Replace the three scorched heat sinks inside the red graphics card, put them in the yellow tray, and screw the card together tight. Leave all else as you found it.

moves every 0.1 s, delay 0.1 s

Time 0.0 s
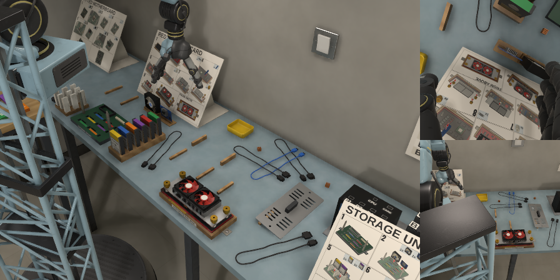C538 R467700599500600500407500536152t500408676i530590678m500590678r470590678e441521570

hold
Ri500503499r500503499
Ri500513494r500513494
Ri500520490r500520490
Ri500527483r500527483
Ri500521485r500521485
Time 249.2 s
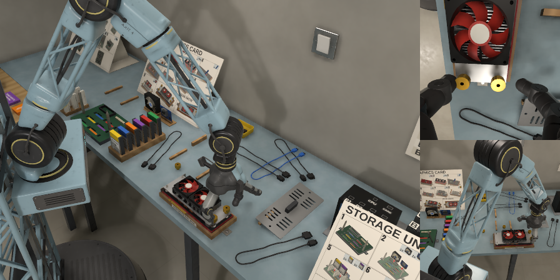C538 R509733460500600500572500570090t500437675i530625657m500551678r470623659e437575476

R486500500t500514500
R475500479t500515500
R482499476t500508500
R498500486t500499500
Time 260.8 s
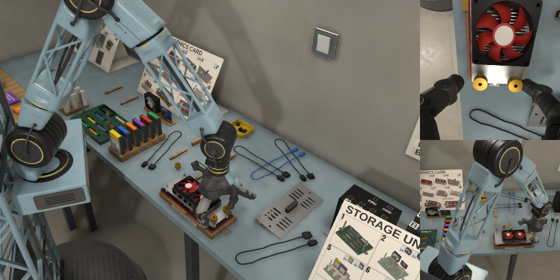C538 R506733452500600500571500570088t500448676i530625657m500559678r470623658e435573474

R511500498m500489501
R521500518m500488500
R518501520m500495500
Rm500501500
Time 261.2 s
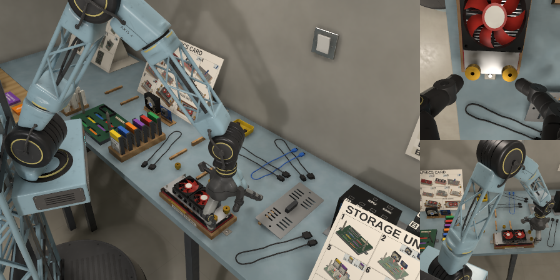C538 R512733454500600500572500570079t500447676i530625657m500549678r470623658e438575473

R500499499
Rm500503500
hold
hold
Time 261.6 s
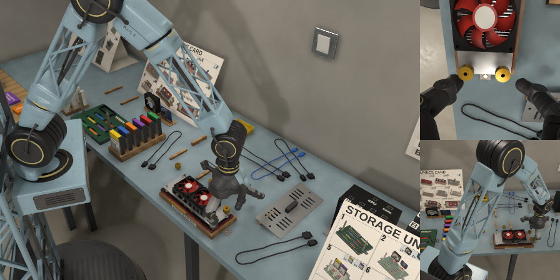C538 R512734454500600500572500569081t500447676i530625657m500551679r470623658e439576474

R500500505
R499500511
R495500514
R491500516
R493500521t500506500
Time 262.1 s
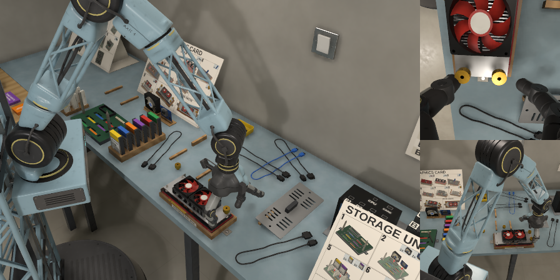C538 R512734456500600500571500570087t500441676i530625657m500551679r470623658e439575475

R495500519t500510500
R486500500t500513500
R475500480t500514500
R482499477
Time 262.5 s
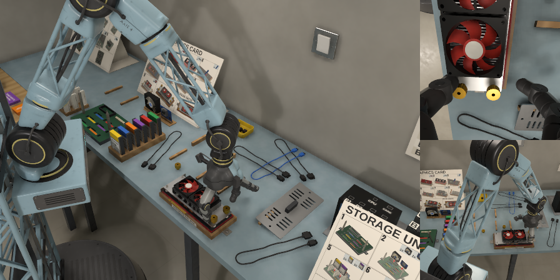C538 R506734460500600499572500570082t500446676i530625657m500551678r470623658e434573476

R499500487t500501500
R510501491t500497500
R511500486m500497499
R506500481t500497500
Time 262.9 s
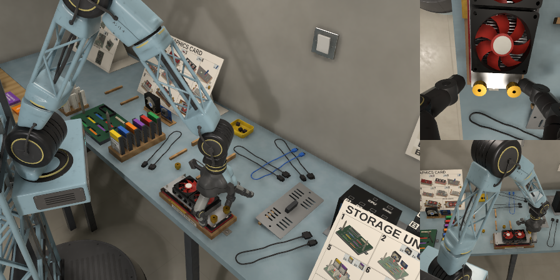C538 R505733454500600500571500570085t500449676i530625657m500557678r470623658e435573473

R505500482m500491499
R515500501m500489500
R526500522m500489500
R519501525m500497500
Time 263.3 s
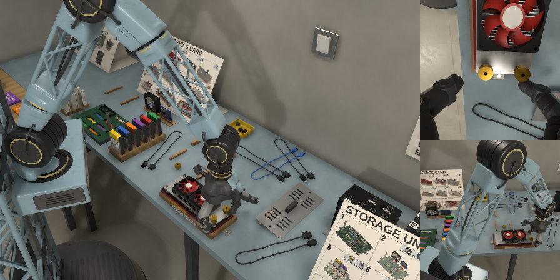C538 R510733451500600500572500569081t500447676i530625657m500550678r470623658e439576473

R501500514m500501500
R490499511m500503500
R489500516t500503500
R493500521t500506500
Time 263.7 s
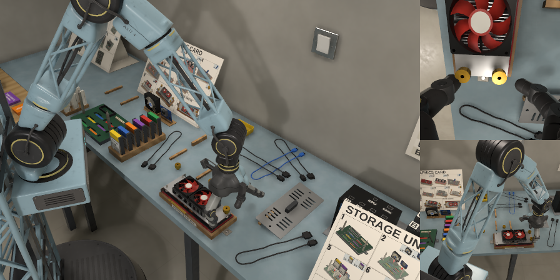C538 R512733456500600500572500570085t500442676i530625657m500550678r470623658e439575475

R495500519t500511500
R486500501t500514500
R475500480t500515500
R482499476t500509500
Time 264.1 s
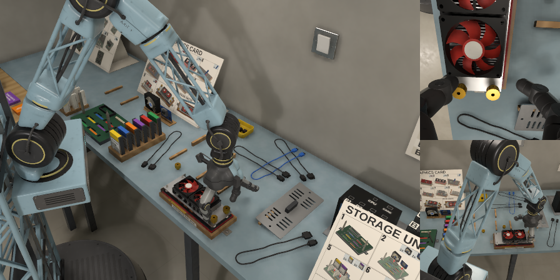C538 R507734462500600499572500570085t500443676i530625657m500551678r470623658e436574477

R498500486t500500501
R510501491t500496500
R511500486t500496500
R507500481m500495501
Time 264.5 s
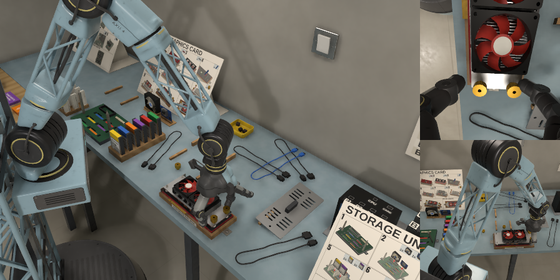C538 R505733454500600500571500570085t500448676i530625657m500557678r470623658e435573473

R505500482e505503497
R515500501m500489500
R526500522m500489500
R519500525m500497500
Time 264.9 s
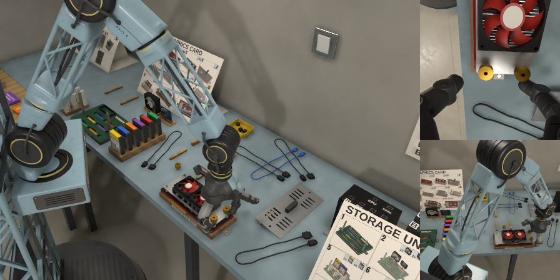C538 R508733450500600500572500569082t500447676i530625657m500552678r470623658e438575472

R501500514m500502500
R490499511
R488500516
R492500521t500506500
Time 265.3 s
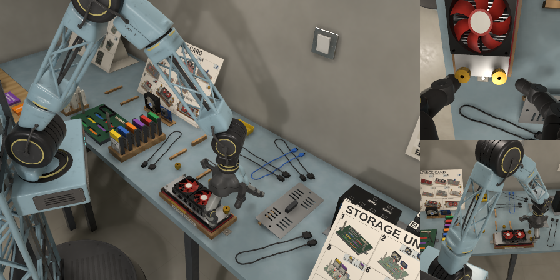C538 R512733456500600500572500570085t500442676i530625657m500550678r470623658e439575476

R495500520t500510500
R486500501t500513501
R476500479t500514500
R482499476t500508500
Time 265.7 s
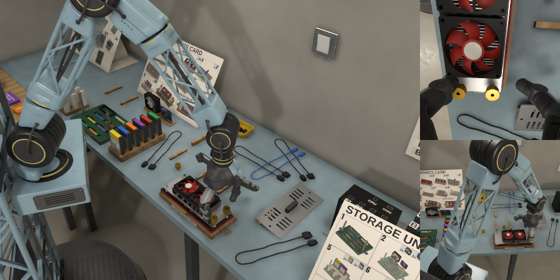C538 R506734460500600499572501570082t500446676i530625657m500551678r470623658e434573476

R498500486t500499500
R509501491
R511500486
R507500481t500498500m500496500
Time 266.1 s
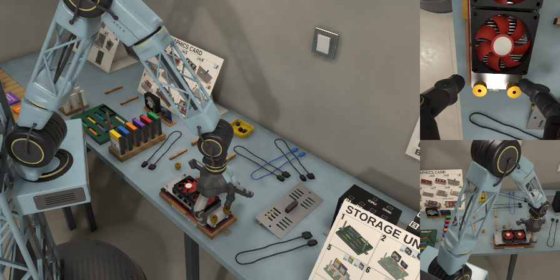C538 R505734454500600500571500570085t500448676i530625657m500556678r470623658e435574474

R504500481m500492500
R511499498m500489500
R520500516m500488500
R517500518m500495500
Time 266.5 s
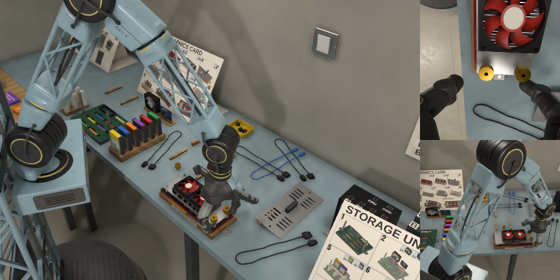C538 R509733451500600500572500569081t500447676i530625657m500551678r470623658e438575473

R507500507m500501500
Rm500503500
R500500500m500503500
hold
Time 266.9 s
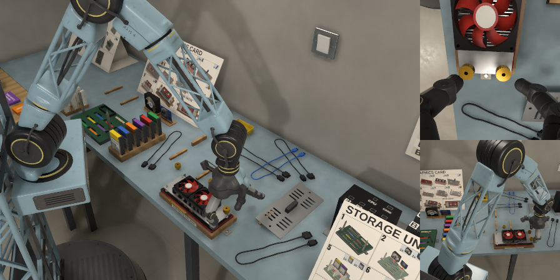C538 R512733454500600500572500569080t500447676i530625657m500550678r470623658e439576474

hold
R500500505
R499500510
R495500513
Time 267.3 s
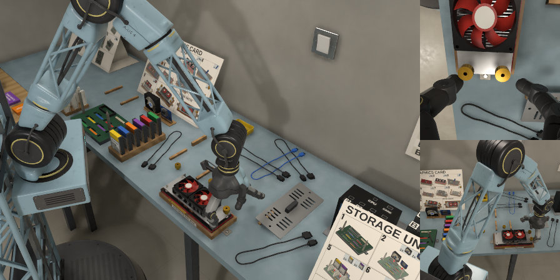C538 R512734455500600500572500569082t500445676i530625657m500551678r470623658e439576475

R491500516
R492500521t500505500
R494500520t500509500
R486500501t500512500
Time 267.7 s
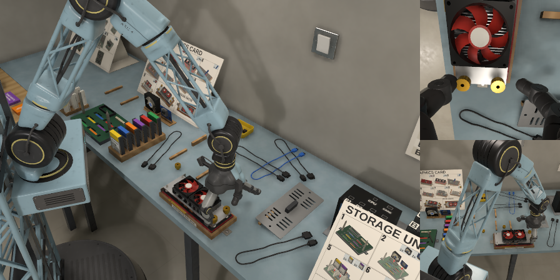C538 R509734460500600500572500570090t500438676i530625657m500551678r470623658e437575477

R476500480t500514500
R483499477t500507500
R498500487t500500501
R509501491t500497500
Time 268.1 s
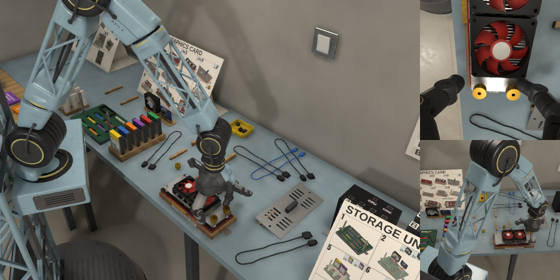C538 R503733456500600500572500570080t500450676i530625657m500553678r470623658e434573474

R511500486
R507500481m500496500
R505500482m500492500
R515500501m500489500
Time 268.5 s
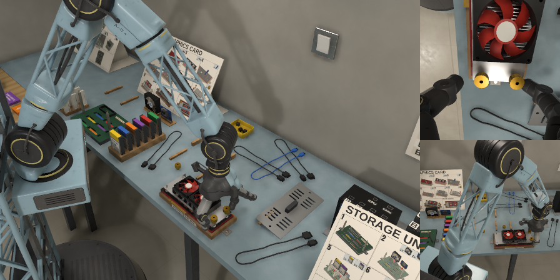C538 R506734450500600500572500570089t500447676i530625657m500559678r470623658e436574471

R526500521m500488500
R519500524m500496500
R501500514m500501500
R489499511m500503500
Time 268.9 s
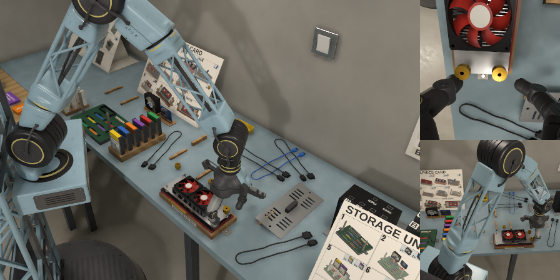C538 R513734455500600499572501570081t500444676i530625657m500548678r470623658e439576475

R488500516
R493500520t500505500
R496500519t500510500
R486500501t500513501
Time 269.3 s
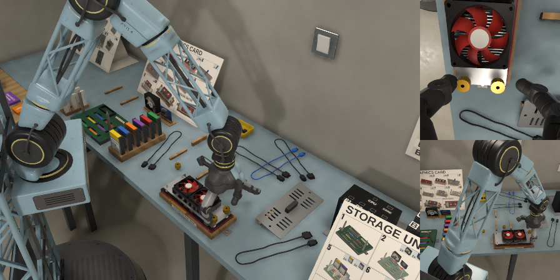C538 R509733461500600500572500570090t500437675i530625657m500551678r470623658e437574477

R475500481t500514501
R482499477t500507500
R499500486t500499500
R510501491
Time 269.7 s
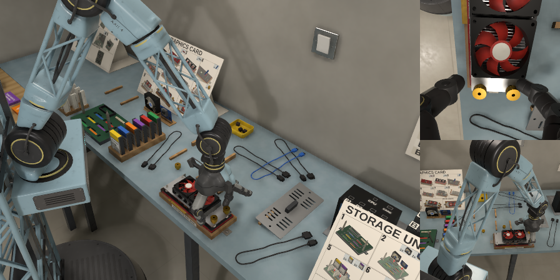C538 R502733456500600500572500570079t500450676i530625657m500553678r470623658e434573474

R511500486t500497500e508505499
R507500481m500496500
R505500482m500492500
R515500500m500489500
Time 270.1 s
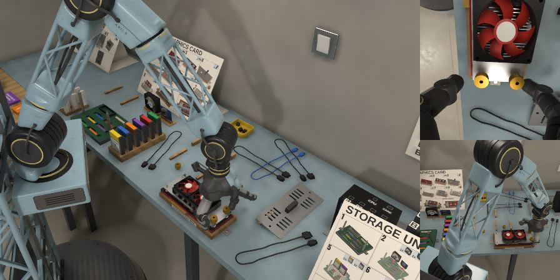C538 R506734450500600500572500570089t500447676i530625657m500559678r470623658e436574472

R526500521m500489500
R519500525m500497500
R501500515m500501500
R489499511m500503500
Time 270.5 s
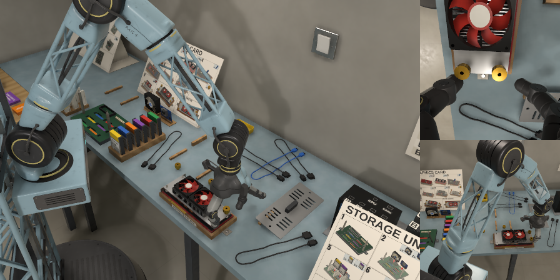C538 R513734455500600500572501569081t500445676i530625657m500549678r470623658e440576475

R488500515t500503500
R493500520t500506500
R495500519t500510500
R486500501t500513500
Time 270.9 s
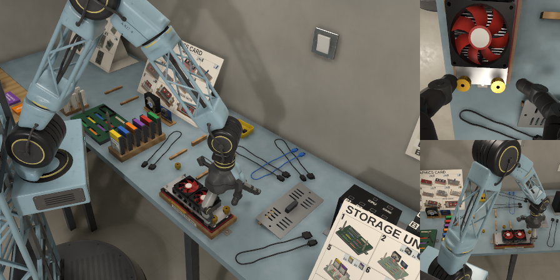C538 R509734461500600500572500570091t500437676i530625657m500551678r470623658e437574478

R476500480t500514500
R483499477t500508500
R498500487t500499500
R509501491
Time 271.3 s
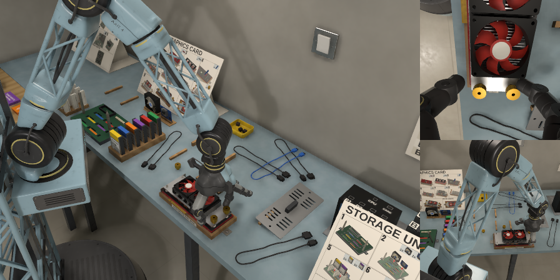C538 R502733456500600500572500569079t500450676i530625657m500553678r470623658e433572475

R511500486t500496500m500498500
R507500481m500496500
R504500481m500492500
R511499498m500489500
